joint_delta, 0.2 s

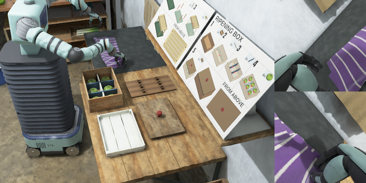R joints 67 35 -73 83 55 -66 79, 576 -64 13, 0 -1 -100, 97 24 0, 13, tips 13 27 104, 18 51 105, 3 53 105. L joints 19 78 -22 140 70 -98 105, 392 307 129, 0 -1 -100, -97 -24 1, 56, tips 13 -5 104, 18 -73 105, 3 -74 105. Torso joints 249. Base. Camera 622 -1765 1149, 3 78 -63, 100 -4 0

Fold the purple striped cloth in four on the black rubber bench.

R500498499496500502498505t500499501i501509502m500500500 L501500500499500500499500t500500500i500499500m500500500 B500500500
